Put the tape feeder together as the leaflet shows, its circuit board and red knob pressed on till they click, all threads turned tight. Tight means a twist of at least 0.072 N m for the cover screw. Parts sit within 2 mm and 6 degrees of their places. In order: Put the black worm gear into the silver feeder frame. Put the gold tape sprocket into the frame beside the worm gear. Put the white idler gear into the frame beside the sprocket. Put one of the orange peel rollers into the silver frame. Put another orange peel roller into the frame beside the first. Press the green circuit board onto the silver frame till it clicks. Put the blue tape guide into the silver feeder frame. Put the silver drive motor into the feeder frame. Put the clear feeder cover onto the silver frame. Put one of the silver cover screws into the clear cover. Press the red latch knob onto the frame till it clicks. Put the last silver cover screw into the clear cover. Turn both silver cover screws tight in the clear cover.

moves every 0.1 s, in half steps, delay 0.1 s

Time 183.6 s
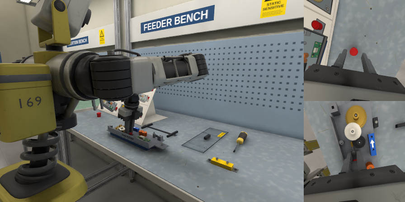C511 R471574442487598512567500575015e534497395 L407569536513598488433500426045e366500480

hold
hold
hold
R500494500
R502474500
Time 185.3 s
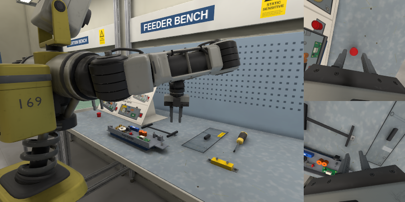C511 R531560443500600506598501482028e547490371 L407569536513598488433500426045e366501480

R626504502494558500500e498508508
R616520502496550500500e497522520
R600544501496540502500e493534526
R560554502498522500500e493532524
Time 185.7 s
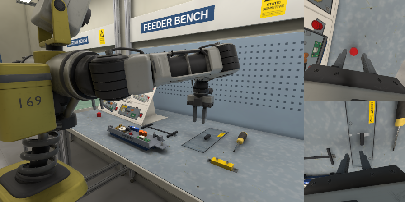C511 R558562443500600501581500441031e547493372 L407569536513598488433500426045e366500480

R522552501500508498500
R502532502
R500512500
hold
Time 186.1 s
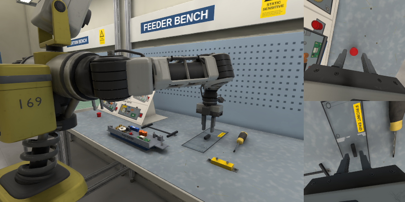C511 R567572443500600500574500432031e546499376 L407569536513598488433500426045e366501480

hold
R500518502
R500534502
R498538502
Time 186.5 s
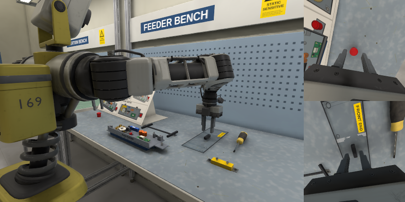C511 R567574443500600500574500433031e546500376 L407569536513598488433500426045e366501480

R498532500500500500496
R500520500
R500508500500500500473
hold
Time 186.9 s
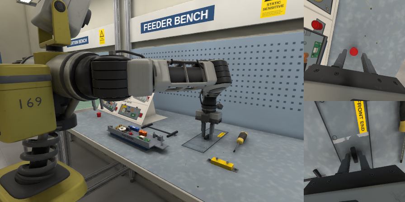C511 R566581443500600500574500433027e546503378 L407569536513598488433500426045e366501480

R500500500
hold
R500496500
R500474500
R498446500500496500500
